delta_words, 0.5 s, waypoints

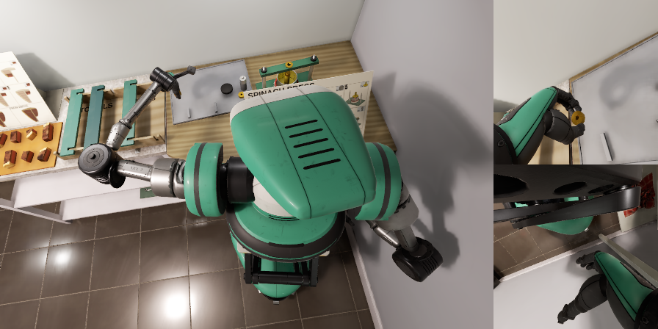R 307 1053 202, 56 45 -69, -21 89 41, 96, tips 15 -12 123, 21 106 124, 4 106 125, -13 107 122, -28 104 102. L -355 827 692, 0 100 0, 40 0 -92, 22, tips 15 -29 124, 24 -66 125, 6 -65 125, -10 -42 56, -22 -42 51. Base. Camera 1778, -7 91 40, 100 8 0

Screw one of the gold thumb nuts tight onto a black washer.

R right 0 L up 11 near 1 ccw 5 close 15t502483494i499510497m500508497r500498499l500500500 B500500500
